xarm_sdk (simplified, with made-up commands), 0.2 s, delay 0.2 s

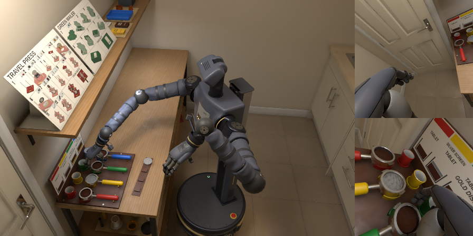R 738 -178 62, 0 0 -100, 99 17 0, 68, tips 15 6 124, 24 87 125, 6 90 125, -10 41 62, -22 40 56. L 420 352 484, 0 0 -100, -100 0 0, 96, tips 15 12 123, 21 -106 124, 4 -106 125, -13 -107 122, -28 -104 102. Base. Camera 727 1073 1440, -29 -69 -66, -92 40 -1
right.set_servo_cartesian([737.9, -178.4, 62.2, 179.8, -0.1, 99.8])
right.set_gripper_position(598)
right.move_thumb(15.4, 5.7, 124.5)
right.move_index(24.1, 86.8, 125.3)
right.move_middle(6.3, 89.7, 124.8)
right.move_ring(-9.9, 41.0, 62.2)
right.move_little(-21.7, 39.9, 56.2)
left.set_servo_cartesian([419.9, 351.5, 483.8, 180.0, 0.0, -90.0])
left.set_gripper_position(850)
left.move_thumb(15.1, 12.0, 123.1)
left.move_index(21.1, -105.7, 124.2)
left.move_middle(4.0, -106.2, 125.3)
left.move_ring(-12.5, -106.9, 121.5)
left.move_little(-28.1, -104.4, 102.2)
base.move(0.0, 0.0, 0.0)

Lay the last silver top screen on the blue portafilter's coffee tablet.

right.set_servo_cartesian([738.1, -178.4, 64.0, 179.8, -0.1, 99.8])
right.set_gripper_position(589)
right.move_thumb(15.4, 5.9, 124.5)
right.move_index(24.0, 86.8, 125.3)
right.move_middle(6.3, 88.6, 124.9)
right.move_ring(-9.9, 41.1, 65.1)
right.move_little(-21.7, 39.9, 58.2)
left.set_servo_cartesian([419.9, 351.4, 483.9, 180.0, 0.0, -90.0])
